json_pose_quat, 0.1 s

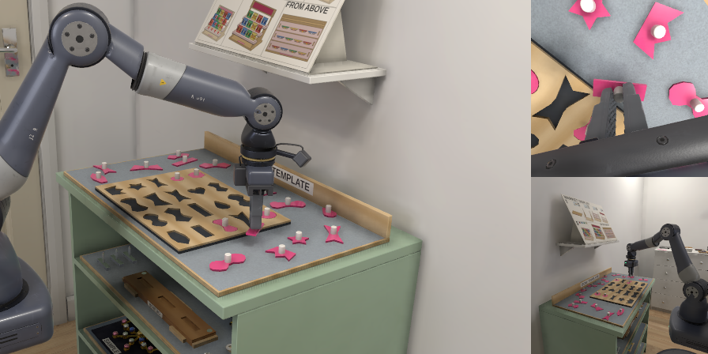R 523 -216 57, 0 0 -100, -50 -87 0, 11. Base. Camera -185 -1150 568, 58 74 -34, 80 -60 5
{"arm": {"position": [0.523, -0.216, 0.057], "rotation": [0.001, -0.966, 0.257, 0.000], "gripper": 0.011}, "base": [0.000, 0.000, 0.000]}

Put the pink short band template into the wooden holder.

{"arm": {"position": [0.511, -0.202, 0.062], "rotation": [0.000, -0.984, 0.180, 0.000], "gripper": 0.007}}
